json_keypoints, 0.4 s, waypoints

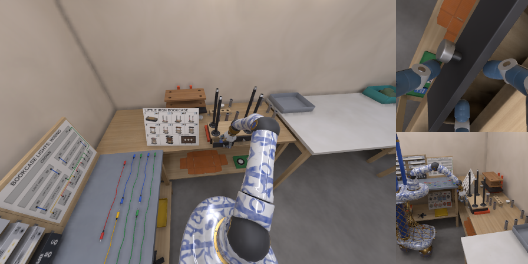R 660 -144 813, 27 5 -96, 96 0 27, 52, tips 0 -34 146, 29 17 146, -29 17 146. Base. Head -6 46. Camera 21 143 1609, 69 -7 -72, -10 -100 0
{"arm": {"points": [628.3, -150.1, 929.0, 626.0, -144.5, 803.9, 695.0, -144.4, 823.1], "thumb": [0.0, -34.4, 146.3], "index": [29.2, 16.7, 146.3], "middle": [-28.9, 16.9, 146.3]}, "base": [0.0, 0.0, 0.000], "head": [-0.100, 0.797]}

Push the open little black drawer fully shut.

{"arm": {"points": [609.0, -147.6, 932.8, 624.1, -143.7, 808.7, 688.9, -143.6, 836.6], "thumb": [0.0, -33.7, 146.3], "index": [28.9, 16.8, 145.9], "middle": [-29.0, 16.7, 146.2]}, "base": [-0.5, 0.3, 0.000]}
